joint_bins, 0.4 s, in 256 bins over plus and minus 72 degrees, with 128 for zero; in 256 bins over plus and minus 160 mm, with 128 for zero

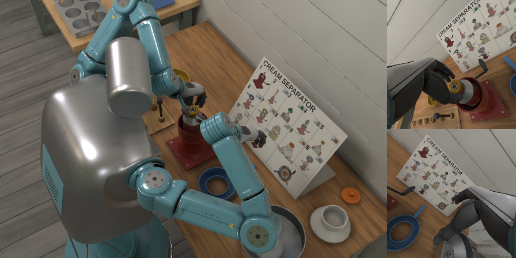R joints 103 58 -38 141 88 -115 73, 420 -240 263, 0 0 -100, 100 0 0, 96, tips 15 -12 123, 21 106 124, 4 106 125. L joints 158 6 -99 124 102 -85 129, 394 3 223, 0 -1 -100, -96 -29 0, 44, tips 15 -17 124, 21 -76 125, 4 -76 125. Torso joints 131. Base. Camera -68 -804 1333, 30 53 -80, 86 -51 -1

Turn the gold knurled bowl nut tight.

129 128 128 128 129 128 128 255 128 128 128 128 128 128 128 128 128 117 113 130 101 151 97 174 117 128 128 128 128 128 128 128 128 128 127 128 128 128
